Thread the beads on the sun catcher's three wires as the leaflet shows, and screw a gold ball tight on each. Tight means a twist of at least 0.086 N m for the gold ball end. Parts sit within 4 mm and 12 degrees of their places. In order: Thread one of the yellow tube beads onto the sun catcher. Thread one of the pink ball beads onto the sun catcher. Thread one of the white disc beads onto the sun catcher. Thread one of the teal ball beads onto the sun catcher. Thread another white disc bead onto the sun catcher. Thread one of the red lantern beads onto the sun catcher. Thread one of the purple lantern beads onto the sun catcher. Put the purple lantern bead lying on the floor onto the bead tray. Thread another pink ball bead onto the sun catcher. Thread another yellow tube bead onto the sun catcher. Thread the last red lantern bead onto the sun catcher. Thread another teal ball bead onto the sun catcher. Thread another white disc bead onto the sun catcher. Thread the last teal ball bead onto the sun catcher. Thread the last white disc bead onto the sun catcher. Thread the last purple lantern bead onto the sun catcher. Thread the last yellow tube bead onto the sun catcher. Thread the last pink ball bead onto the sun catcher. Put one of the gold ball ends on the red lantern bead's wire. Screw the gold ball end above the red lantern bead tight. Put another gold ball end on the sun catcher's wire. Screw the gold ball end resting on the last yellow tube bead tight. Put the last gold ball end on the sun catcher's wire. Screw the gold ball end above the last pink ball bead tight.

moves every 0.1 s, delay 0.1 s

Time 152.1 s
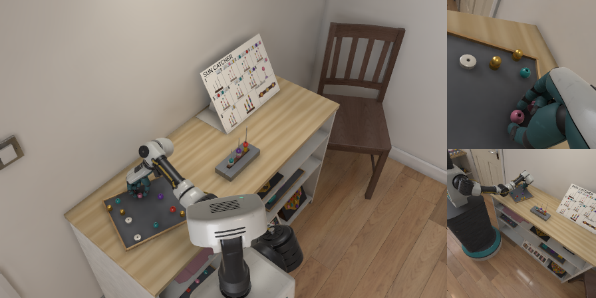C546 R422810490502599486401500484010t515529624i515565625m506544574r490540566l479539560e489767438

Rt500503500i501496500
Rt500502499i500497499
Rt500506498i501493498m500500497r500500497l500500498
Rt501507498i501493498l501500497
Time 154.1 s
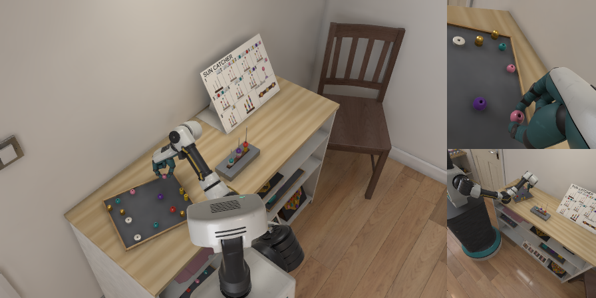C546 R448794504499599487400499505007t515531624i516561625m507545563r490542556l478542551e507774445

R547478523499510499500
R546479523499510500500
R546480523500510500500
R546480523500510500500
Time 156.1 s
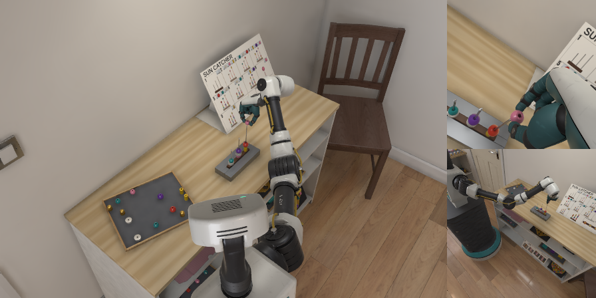C546 R526764544491599489420500559007t515531624i516561625m507545563r490542556l478542551e551746463

hold
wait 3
R499498497t502508498r500501500
hold
R500498497
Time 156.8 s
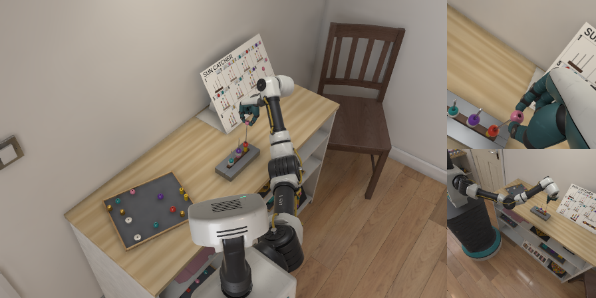C546 R526764544492599489420500559007t515531624i516562625m507545563r490543556l478542551e551746463

hold
hold
R500499497
R500501498
R500503498
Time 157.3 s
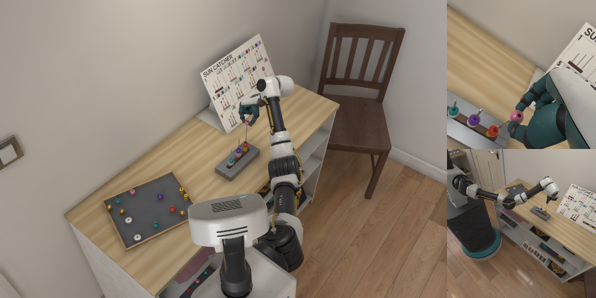C546 R526765544492599489420500559007t516531624i516562625m507545563r490543556l478542550e552747463

R500504498
R500503497
R500502497
R500501497
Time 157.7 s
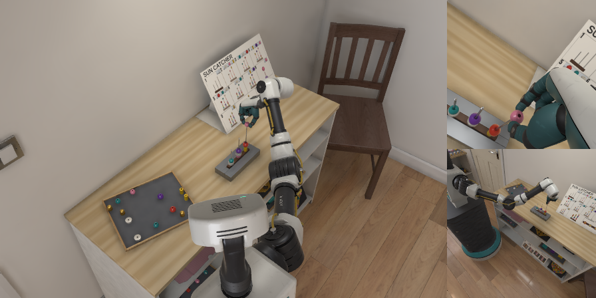C546 R526767544492599489420500559007t516531624i516562625m507545563r490543556l478542550e552748462

R500500498
hold
hold
hold
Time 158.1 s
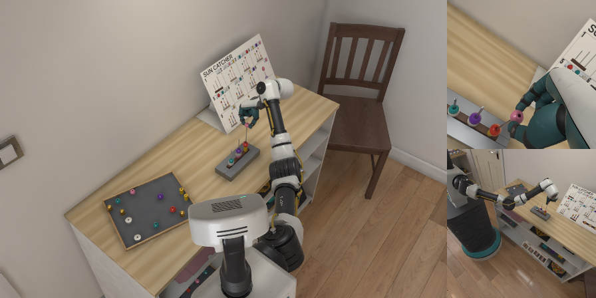C546 R526767544492599489420500559007t516531624i516562625m507545563r490543556l478542550e552748462

R500506497
R500515497
R501525497
R501529498
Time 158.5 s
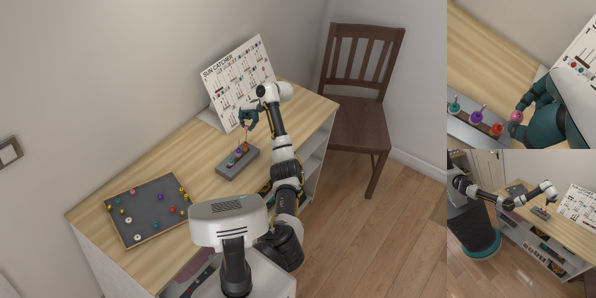C546 R526772544492599489420500559007t516531624i516562625m507545563r490543556l478542550e554750461

R501530498
R500529498
R500524497
R500518497t500505499i500495499
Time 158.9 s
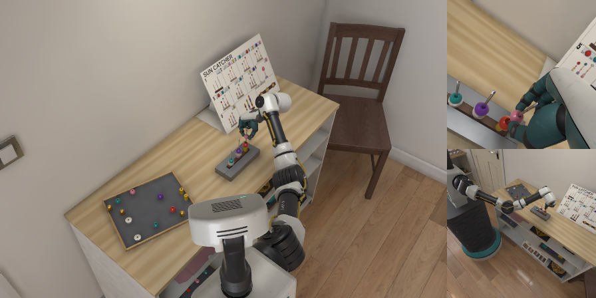C546 R526784544492599489420500559007t516531624i516562625m507545563r490543556l478542550e556755459

R501510498t500502500i500498500
R500504498t500499500i500501500
Rt500497500i500503500
Rt500496500
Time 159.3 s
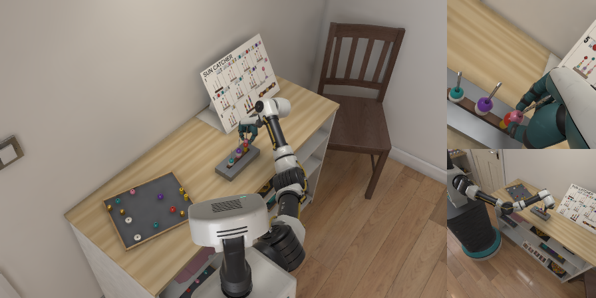C546 R526789544492599489420500559009t516530624i515563626m507545563r490543556l478542550e557757458

Ri500502500
Rt500499500i500502500m500500502r500499502l500499501
Rt500499500i500502500m500501504r501497504l501497503
R500492497i500502500m500500505r500499505l500498504
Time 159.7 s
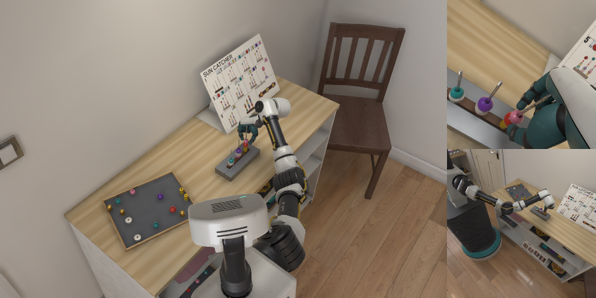C546 R526789544492599489420500559013t516527624i515566625m507545564r490542557l478542551e557757458

R500481497m500497506r500499503l501498506
R500467498m500498506r500501504
R500455498t499499500l501500504
R494454493t500502500i500497499m500501504r500499505l501500503
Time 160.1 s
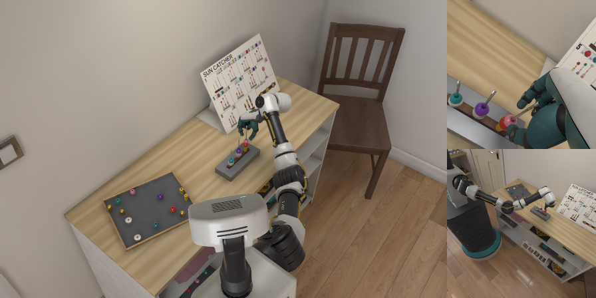C546 R526781544492599489420500559014t516527624i515568626m507543571r490541562l478539557e557755459

R483463483t500507499i501492498m500501500r500499501l501500500
R471479474t500501500i500498500m499500502r500499502l500500501
R462494466t500504499i500496499m500500499r500500499l500500499
R456504463t499500500i499502500m500500501r500500501l500500501
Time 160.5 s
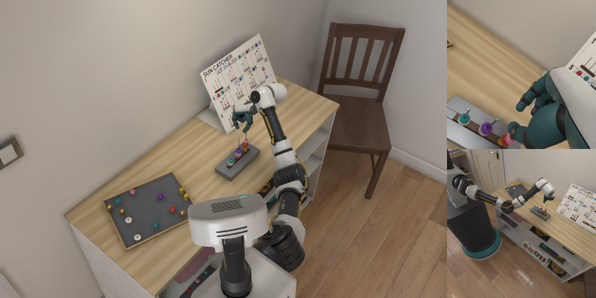C546 R518769537492599490420500560009t515530624i516563625m506543573r490540565l479539559e557754459

R454507461t499498501i499502501m500500501r500500501
R454508462
R454509462499499500500t500498501
R454510462
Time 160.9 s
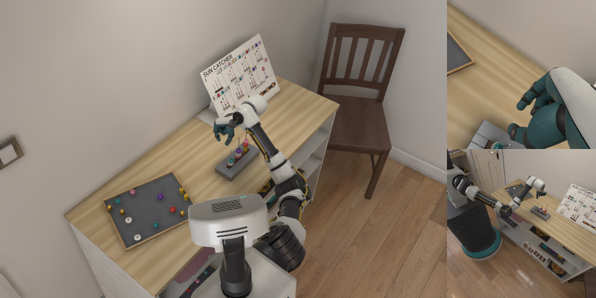C546 R500772523492599490420500560011t515528624i515566626m506543574r490540566l479539559e559763455

R455510463
R456513463
R457516464
R459520466
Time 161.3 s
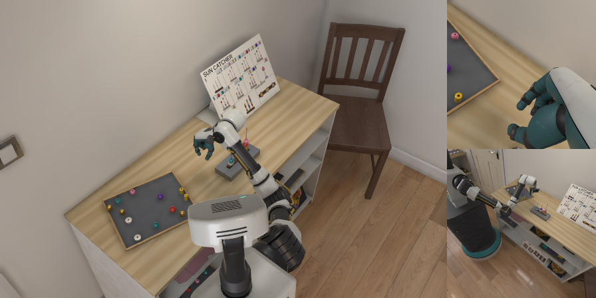C546 R481778509492599489419500559011t515528625i515566626m506543574r490540566l479539559e548775451

R460524467
R466530471
R474533477
R483532485
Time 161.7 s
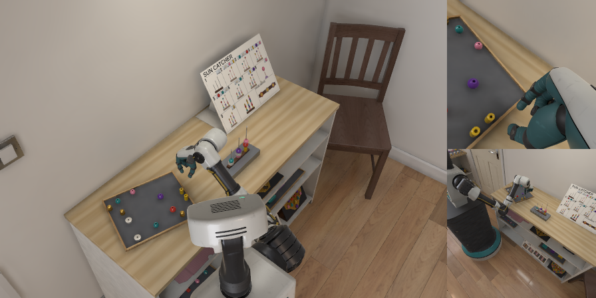C546 R466789497492599489419500559011t515528625i515566626m506543574r490540566l479539559e531787441

R490530491
R496520495
R498509497
hold
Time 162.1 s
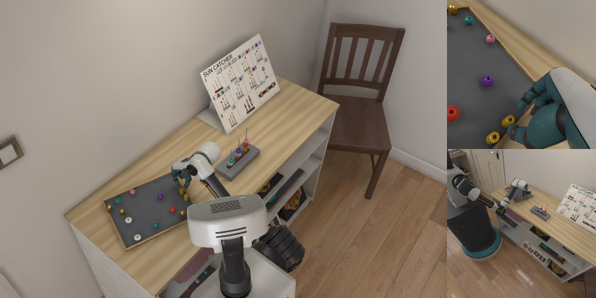C546 R462800494492599488419500559011t515528625i515566626m506543574r490540566l479539559e527794433

R500498499
hold
hold
hold
R500498500
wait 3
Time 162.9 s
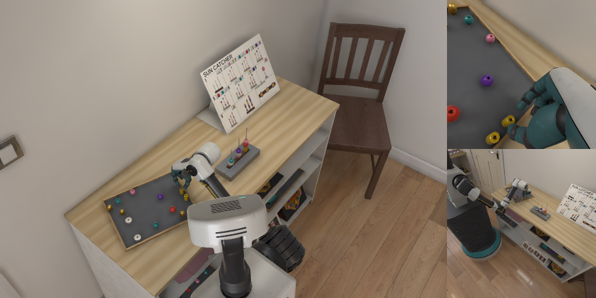C546 R462800494492599489419500559011t515528625i515566626m506543574r490540566l479539559e527794433

R500504499
R500511499
R500516499
R499515499t500506500i501493500
R499510498
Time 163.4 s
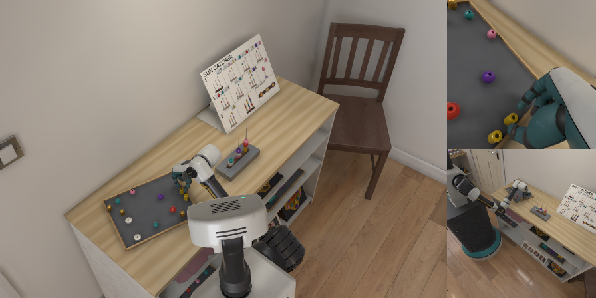C546 R462804495492599489419500559011t515528625i515566626m506543574r490540566l479539559e528795432

R500505498t500506500i501493500
Rt500506500i500493500
Rt500503499i500495499
Rt501507497i501491496m500500498r500500498l500500498
